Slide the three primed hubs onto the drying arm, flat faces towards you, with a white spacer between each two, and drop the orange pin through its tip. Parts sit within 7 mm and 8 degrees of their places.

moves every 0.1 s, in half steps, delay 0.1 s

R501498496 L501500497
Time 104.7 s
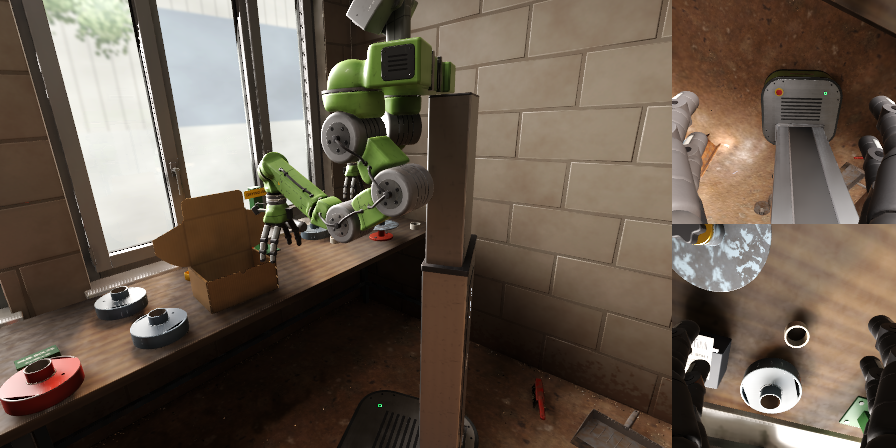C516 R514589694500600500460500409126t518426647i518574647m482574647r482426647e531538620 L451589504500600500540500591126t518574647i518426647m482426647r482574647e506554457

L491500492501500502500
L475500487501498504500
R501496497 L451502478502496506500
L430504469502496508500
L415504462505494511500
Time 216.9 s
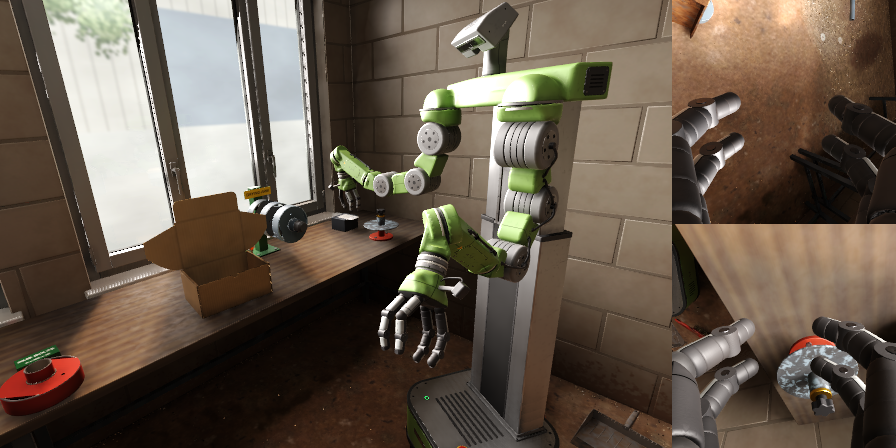C516 R509597667516598509453500588044t518470647i518530646m482530647r482470647e548562607 L528594385464575445426441468068t518542646i518458647m482458647r482541646e604587461

R502446499e498450501 L502450499e497452499
R502452499e498454501 L502456499e500456500
R501456497e498456501 L502456499e500456500
R501454497e500456500 L502454499e500456500
R504454499e500456500 L504456499e500456500
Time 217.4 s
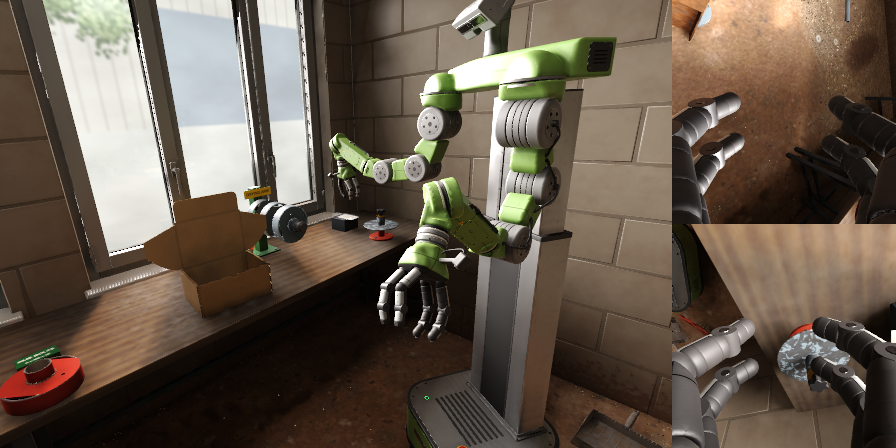C516 R509585667516598509453500588044t518470647i518530646m482530647r482470647e548549607 L528582385464575445426441468068t518542646i518458647m482458647r482541646e603574460

R504454499e500458500 L504458499e500456500
R504458499e498460501 L503460497e500458500
R501458497e498460501 L501460497e500458500
R501462497e500462500 L502464499e501460502
R502472499e500472500 L502474499e503468503
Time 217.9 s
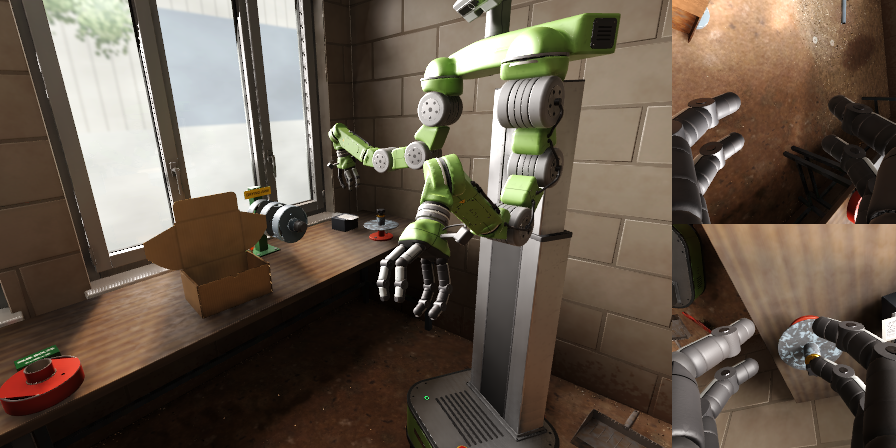C516 R509572667516598509453500588044t518470647i518530646m482530647r482470647e548537607 L528570385464575445426441468068t518542646i518458647m482458647r482541646e603562461

R504488499 Le503482503
hold
hold
hold
hold
B502498503
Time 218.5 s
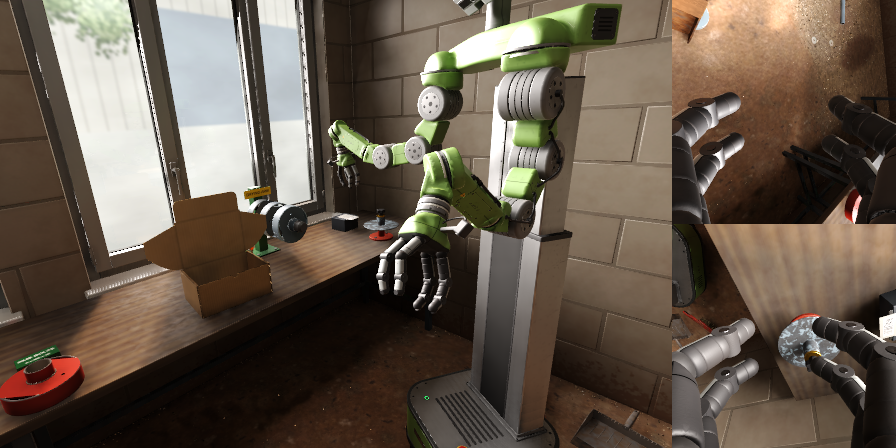C516 R509570667516598509453500588044t518470647i518530646m482530647r482470647e548534607 L528568385464575445426441468068t518542646i518458647m482458647r482541646e604558461

B506492510
B513482520
B521473530
B529465540
B534459548
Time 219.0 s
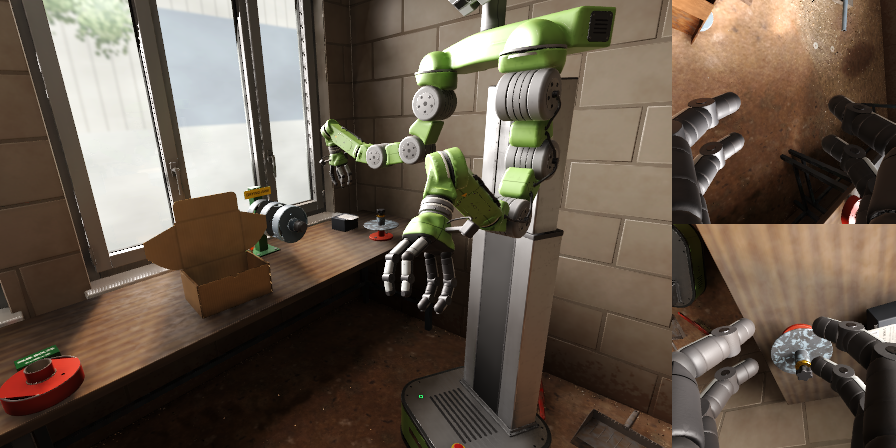C516 R500569665515598510449499586044t518470647i518530646m482530647r482470647e536534608 L530568385466575444428441464068t518542646i518458647m482458647r482541646e600558465

B538454553
B541451558
B543450560
B543450560
B541452557
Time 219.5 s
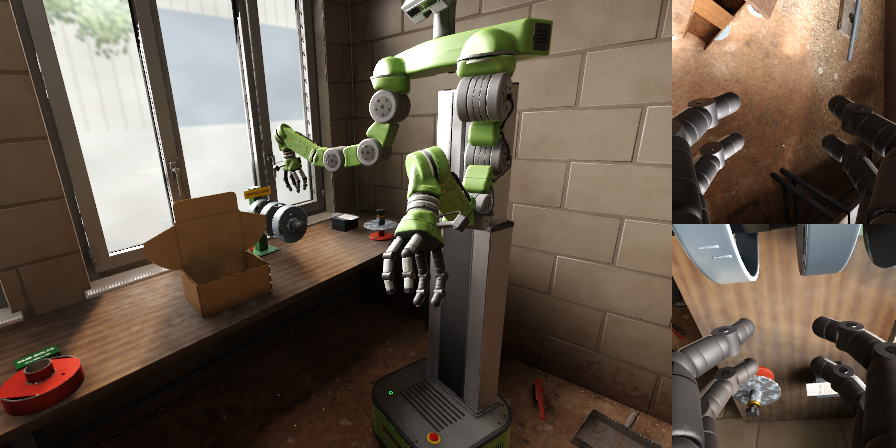C516 R441570655514598512432500573044t518470647i518530646m482530647r482470647e493534607 L530567387480575437436441450068t518542646i518458647m482458647r482541646e584558479

B537455554
B533460548
B528466540
B522474531
B514482521
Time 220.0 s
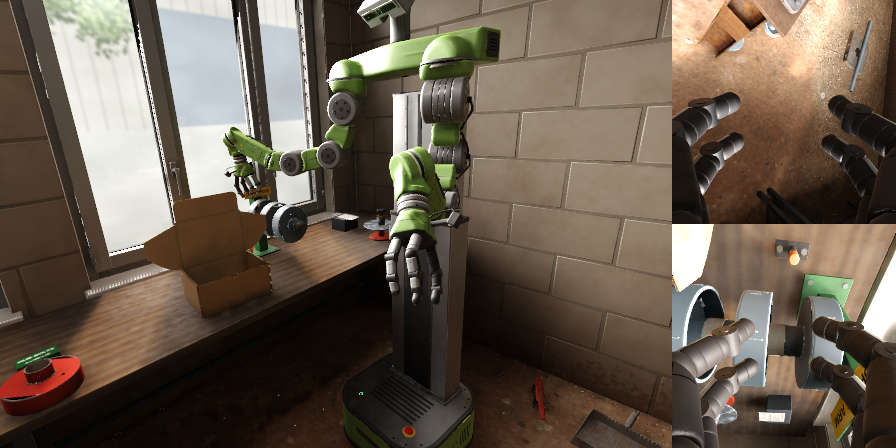C516 R392571634511598515419500559044t518470647i518530646m482530647r482470647e454534597 L531568389492575435447441439068t518542646i518458647m482458647r482541646e568558489

B507491510
hold
hold
hold
hold
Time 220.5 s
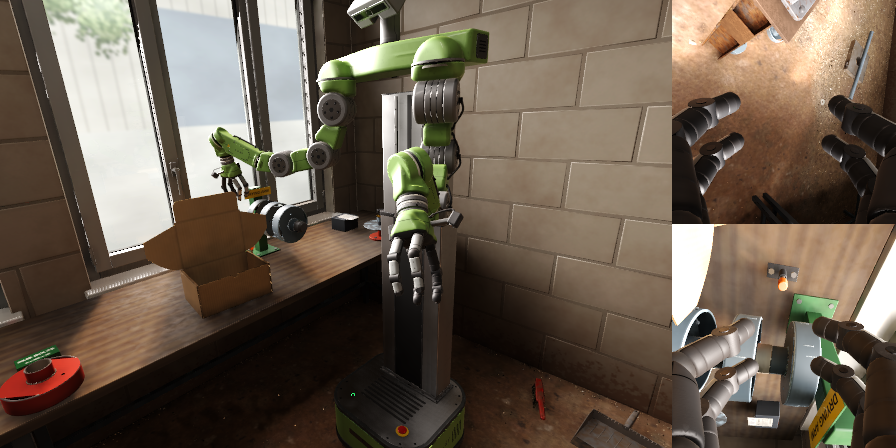C516 R384570629510598515417500556044t518470647i518530646m482530647r482470647e446534594 L533568389494575434450441437068t518542646i518458647m482458647r482541646e564558491

hold
hold
hold
hold
hold
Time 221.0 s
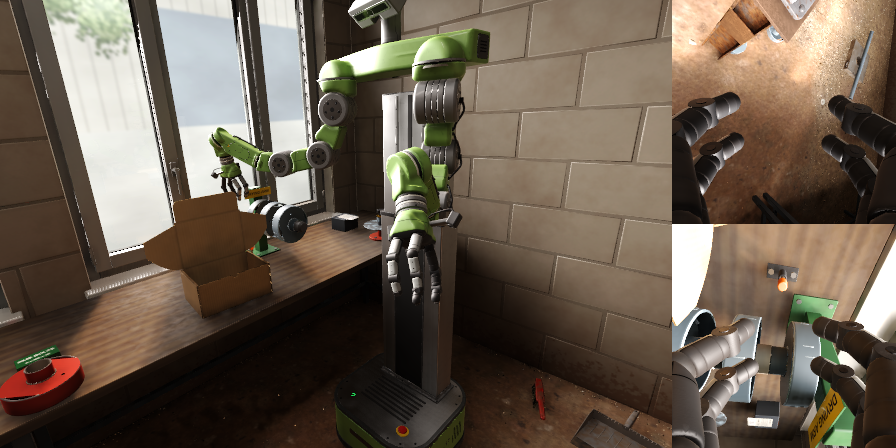C516 R383570629510598515417500556044t518470647i518530646m482530647r482470647e446534594 L532568389495575434449441437068t518542646i518458647m482458647r482541646e564558491

R506514500
R504538501e506522498
R505566503e513530496 L500500500
R507586502
R509596501500498500500
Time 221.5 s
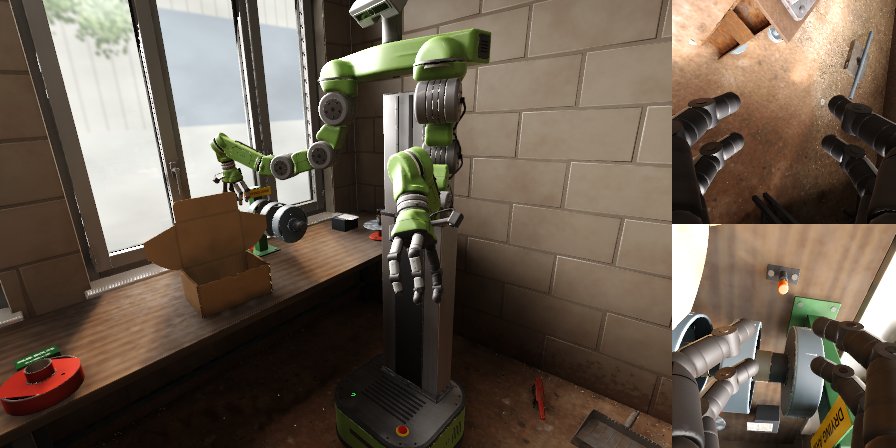C516 R384578629510598515417500556044t518470647i518530646m482530647r482470647e447538594 L532568389494575435450441437068t518542646i518458647m482458647r482541646e564558491

R509598503
R509598503
R509598503
R508590504
R507580502
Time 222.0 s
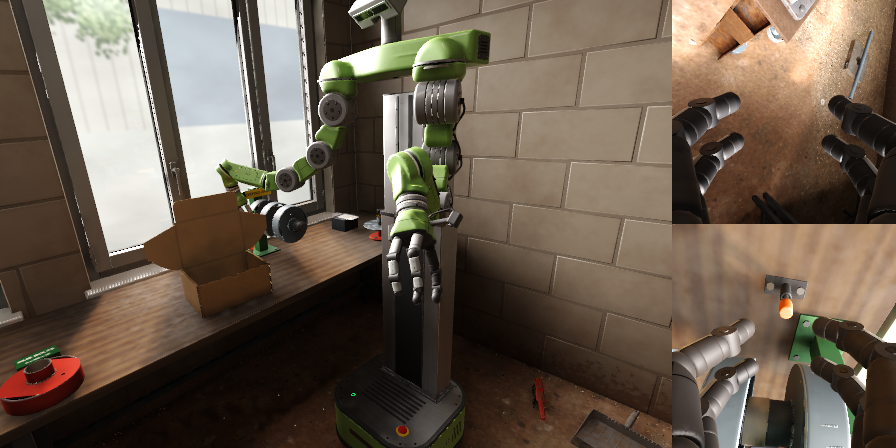C516 R386605630511598515417501555044t518470647i518530646m482530647r482470647e451549593 L532568389494575435450441437068t518542646i518458647m482458647r482541646e564558491

R506560500
R504538501503498501500
R504518501
hold
hold
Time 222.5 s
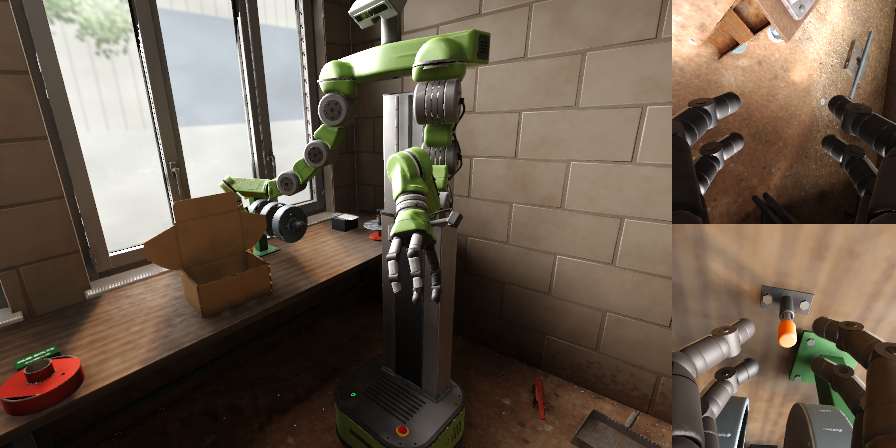C516 R387620630511598516416500555044t518470647i518530646m482530647r482470647e452552593 L532568389494575435450441437068t518542646i518458647m482458647r482541646e564558491

R503496501
hold
hold
R501512502
R499528504499500503500
R502540506
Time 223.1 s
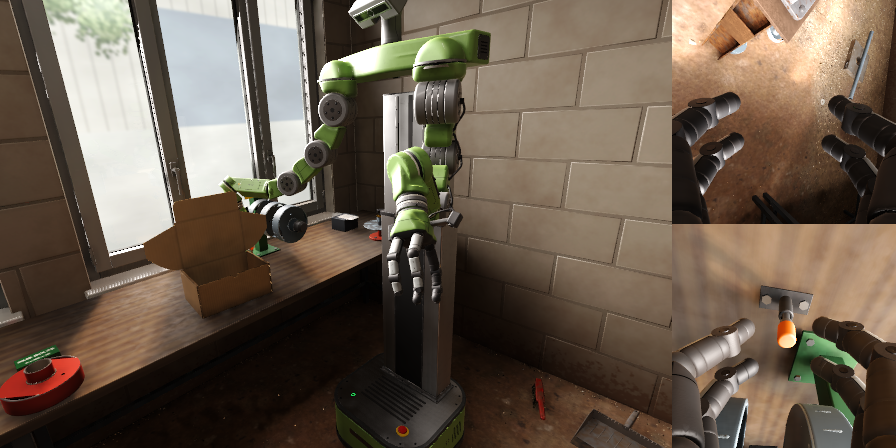C516 R386621631511598516416500555044t518470647i518530646m482530647r482470647e452552593 L532568389494575434450441437068t518542646i518458647m482458647r482541646e564558491

R504542505t500503500i500497500m500497500r500503500
R504538505t500504499i500496499m500495499r500504499
R503528503t500508498i500490498m500490498r500510498
R503514501t500501500i500499500m500499500r500501500
R504504499t500498501
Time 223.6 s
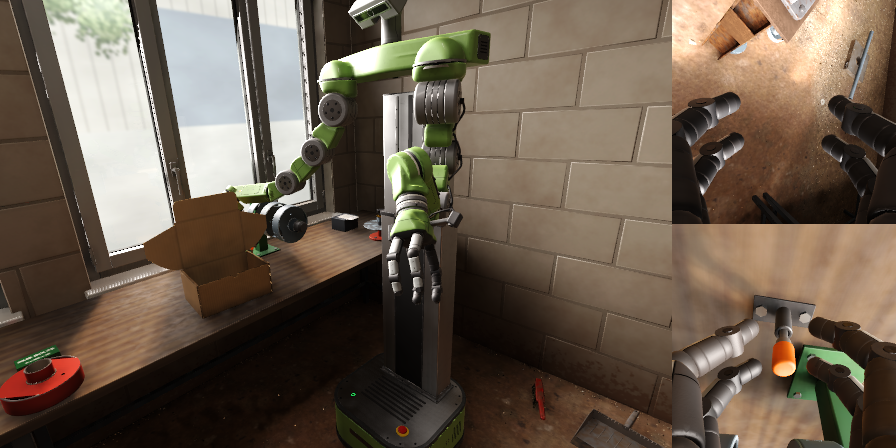C516 R386631632510598516416500555038t518473646i518527646m482527646r482473646e450551594 L532568389494575434450441437068t518542646i518458647m482458647r482541646e564558491

hold
Rt500503500i500498500m500498500r500502500
Rt500509499i500492500m500491500r500508500
Rt500511499i500489500m500489500r500511500
Rt500502499i500497499m500497499r500503499
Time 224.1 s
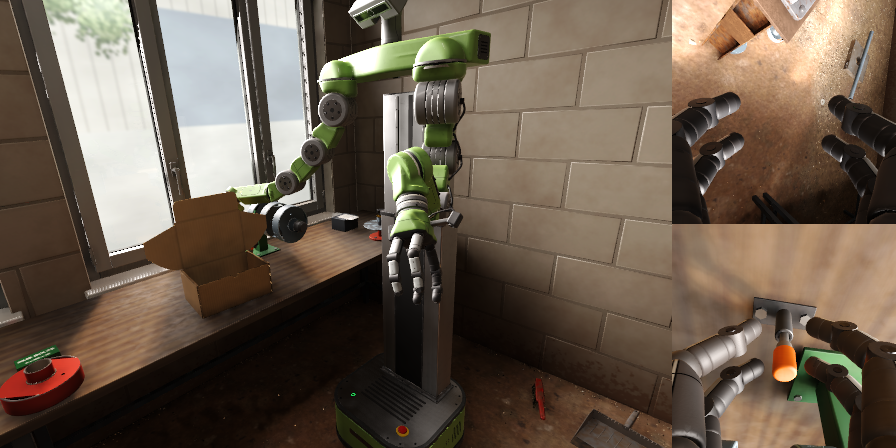C516 R387632632510598516416500555030t518477647i518523646m482523646r482476646e450552594 L532568389494575435450441437068t518542646i518458647m482458647r482541646e564558491

Rt500505499i500492498m500492498r500508498
Rt500503501i500497501m500497501r500503501
Rt500501500i500499500m500498500r500502500
Rt500502499i500496499m500493498r500506498
Rt500505497i500491496m500488495r500512495
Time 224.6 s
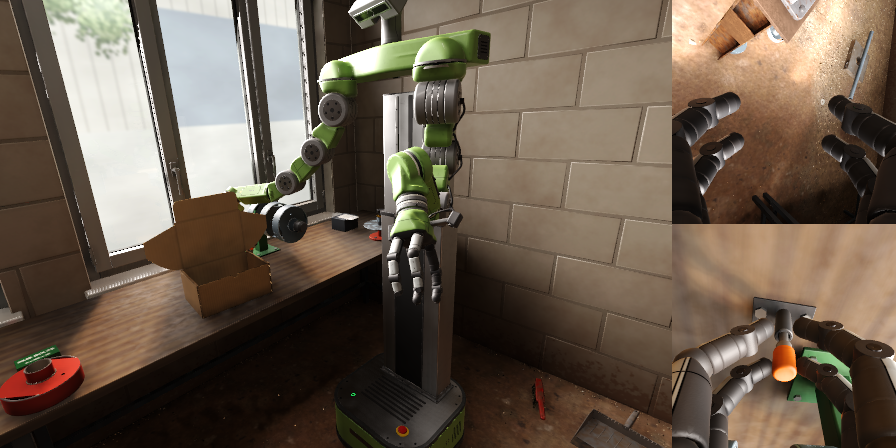C516 R387632632510598516416499555015t518485646i518515646m482517647r482483647e450552594 L532568389494575434450441437068t518542646i518458647m482458647r482541646e564558491

hold
Rr500511496
Rr500510496
hold
R502494499
R503478501
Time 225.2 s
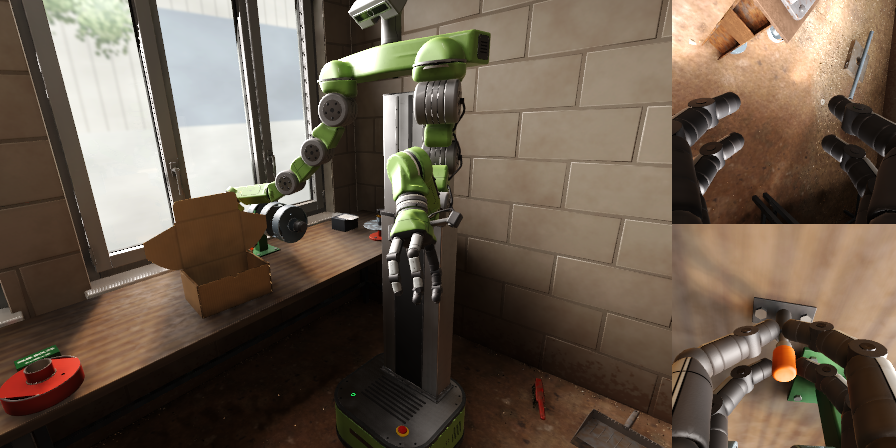C516 R387632632510598516416500555001t518490643i518507642m482516646r482484646e450552594 L532568389494575434450441437068t518542646i518458647m482458647r482541646e564558491

R503460501
R502446499
R502436499
R502432499
R503430501
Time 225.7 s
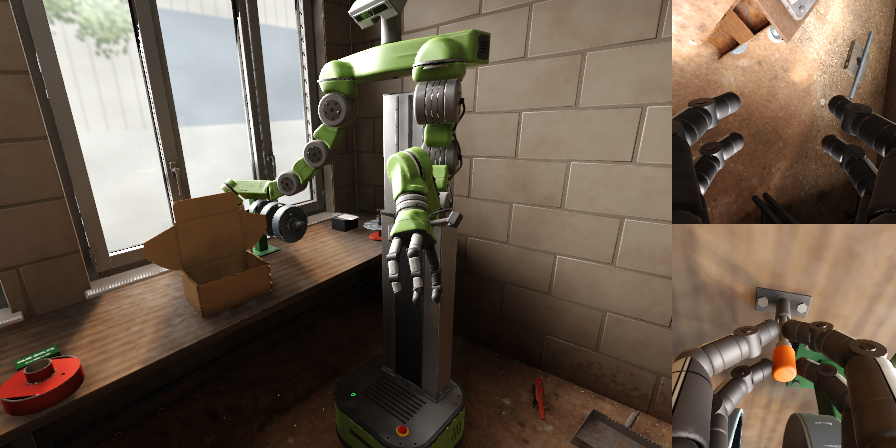C516 R386622632509598516416499555001t518490643i518507642m482516646r482484646e452552593 L532568389494575434450441437068t518542646i518458647m482458647r482541646e564558491

R503426501
R503420501
R502408499
R504396499
R508392500499492498500
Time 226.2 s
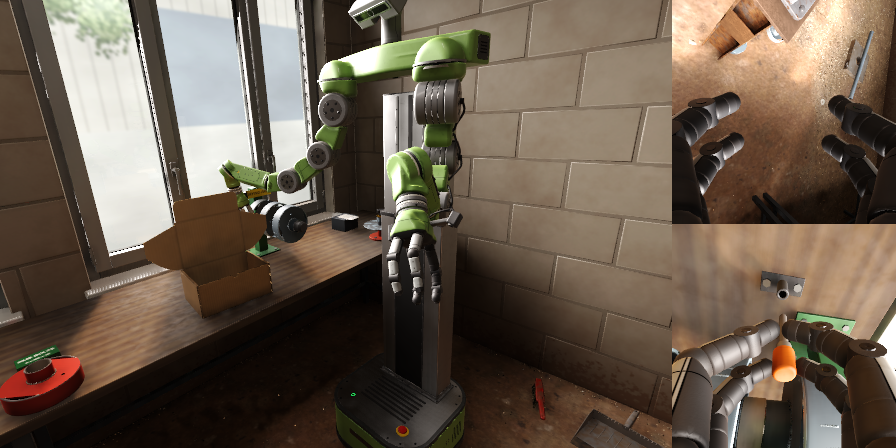C516 R386601632509598516416499555001t518490643i518507642m482516646r482484646e452549593 L532568389495575434450441437068t518542646i518458647m482458647r482541646e564558491

R515396500499482498500
R520414498499472498500
R524432497497466499500
R529448497497464499500
R529456497499464498500
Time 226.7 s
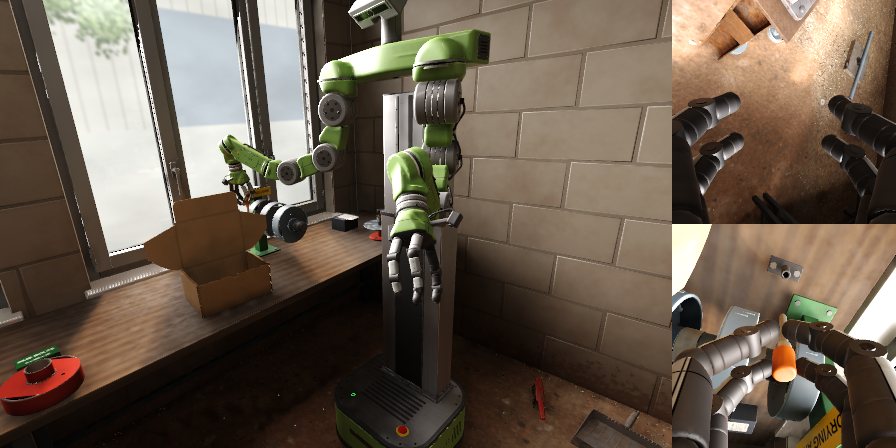C516 R389578631506598517409499541001t518490643i518506642m482516646r482484646e453541593 L532568389495575434450441437068t518542646i518458647m482458647r482541646e564558491

R528460495499464498500e531466490 Le500502500
R526460496500462500500
R526460496500462500500
R529462497502464499500
R529460497502464499500
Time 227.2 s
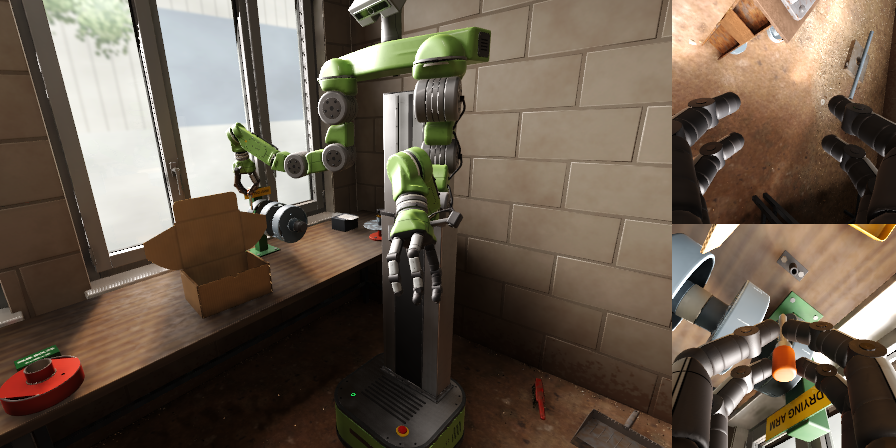C516 R396566630500598517400499504001t518490643i518506642m482516646r482484646e461535591 L532568389495575435450441437068t518542646i518458647m482458647r482541646e564558491

R526460496501464497500
R524462497501466497500
R522466497502470499500
R518476498502478499500
R513484500500486500500
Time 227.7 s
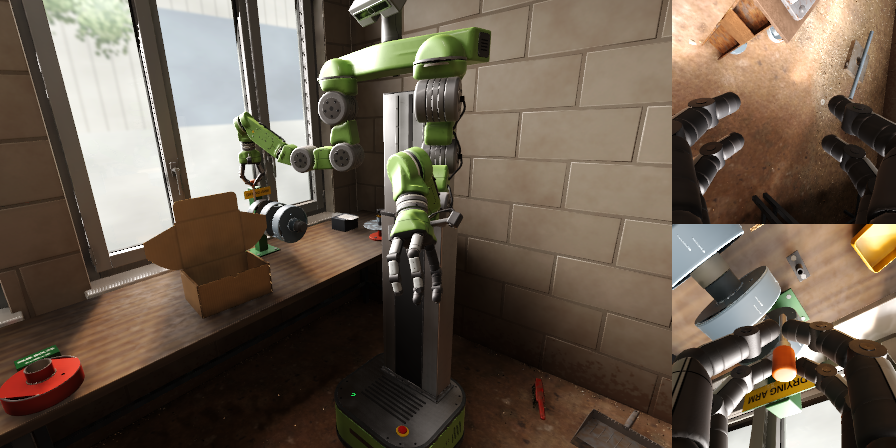C516 R402556629494598518404500472001t518490643i518507642m482516646r482484646e468530589 L532568389495575434450441437068t518542646i518458647m482458647r482541646e564558491

R506492500500492500500
hold
R503498501
hold
hold
B497507500
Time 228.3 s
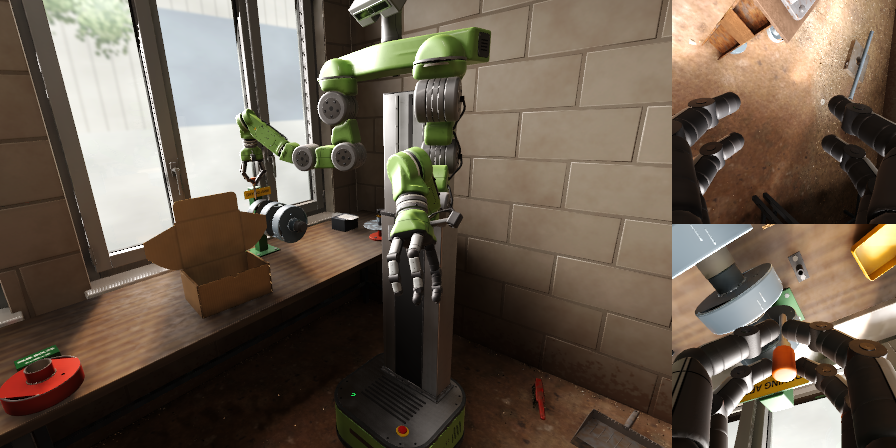C516 R404554629493598518406500465001t518490643i518507642m482516646r482484646e470528588 L532568389494575435450441437068t518542646i518458647m482458647r482541646e564558491

B491518500
B484531499
B479541499
B475549499
B473554500
